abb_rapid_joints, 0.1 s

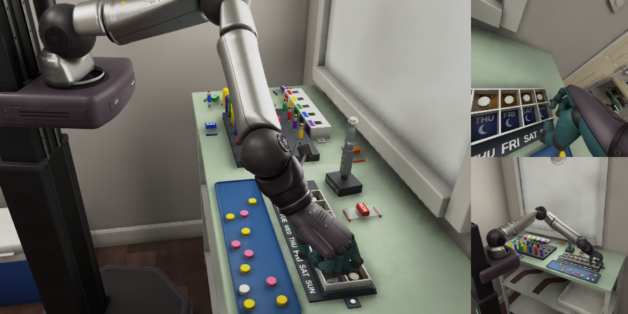R joints 2 78 -56 80 115 39 -76, 606 -345 38, 2 -2 -100, 89 -46 3, 13, tips 17 27 106, 17 67 108, 6 43 74, -10 40 66, -22 39 59. Torso joints 794. Base. Camera 494 -868 571, -7 86 -51, 100 8 -1
MoveAbsJ [2.4,78.5,-55.9,79.6,114.9,39.3,-76.3], vmax, fine, tool0;
g_MoveTo 13.3;
Set_thumb [17.0,26.8,106.2];
Set_index [17.3,66.9,107.5];
Set_middle [6.4,43.2,73.6];
Set_ring [-10.0,40.2,65.6];
Set_little [-21.7,39.4,59.5];
Set_torso [793.9];
Set_base [0.0,0.0,0.0];

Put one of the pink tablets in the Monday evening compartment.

MoveAbsJ [15.8,77.0,-51.4,83.3,117.8,62.7,-91.2], vmax, fine, tool0;
Set_thumb [17.2,26.8,105.5];
Set_index [16.7,67.0,107.6];
Set_middle [6.4,43.3,73.7];
Set_ring [-10.0,40.4,65.8];
Set_little [-21.3,39.4,59.5];
